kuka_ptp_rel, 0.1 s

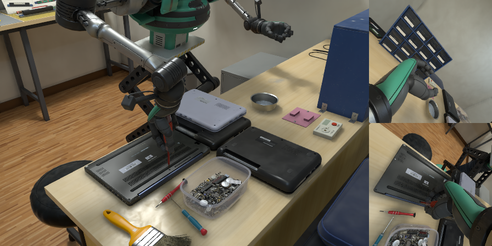R joints 34 96 -45 92 -72 88 17, 341 -529 93, 31 -1 -95, -87 41 -29, 10, tips 16 33 124, 23 58 125, 6 56 125, -10 44 56, -22 42 50. L joints -66 59 31 137 41 22 95, 363 211 207, 37 -93 -2, -93 -36 -3, 42, tips 15 -18 124, 23 -75 126, 6 -75 125, -10 -40 66, -21 -39 60. Torso joints 229. Base. Camera 765 -1092 584, -47 72 -51, 84 54 -2

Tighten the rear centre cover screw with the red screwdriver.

R: PTP_REL {A1 -0.32, A2 -0.08, A3 0.49, A4 1.36, A5 -3.99, A6 0.98, A7 -9.42}
R: GRIP(0.6)
L: GRIP(42.0)
